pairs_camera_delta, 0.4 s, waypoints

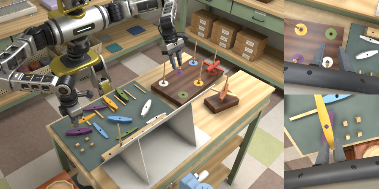R -286 121 1164, 0 75 66, 61 52 -59, 14. L 170 -142 1324, 27 88 38, -75 44 -49, 30. Base. Camera 964, 0 -74 -67

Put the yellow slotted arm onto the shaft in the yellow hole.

R: position x=-34 y=-48 z=+35 rotation rx=+0.3 ry=+5.9 rz=+5.4 grip=-14 | L: position x=-114 y=+44 z=-5 rotation rx=+0.0 ry=-0.1 rz=+0.2 | base forward=+0 left=+0 turn_left=+0.0
